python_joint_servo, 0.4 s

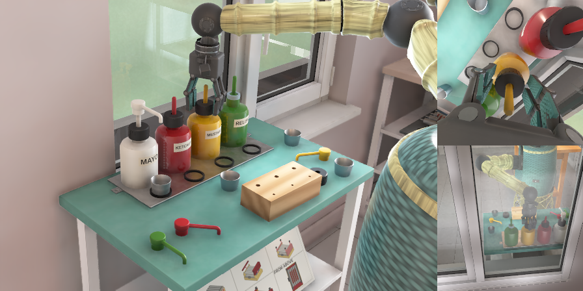R joints 113 23 69 79 -67 -83 -77, 862 -50 151, 1 0 -100, 80 60 1, 64. Torso joints 452. Camera -298 719 751, 72 -51 -46, -56 -83 5
arm.servo_j([1.972, 0.407, 1.208, 1.370, -1.174, -1.456, -1.340])
arm.gripper.move(0.064)
torso.move(0.452)

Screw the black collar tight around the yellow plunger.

arm.servo_j([1.976, 0.403, 1.199, 1.366, -1.165, -1.453, -1.226])
arm.gripper.move(0.043)
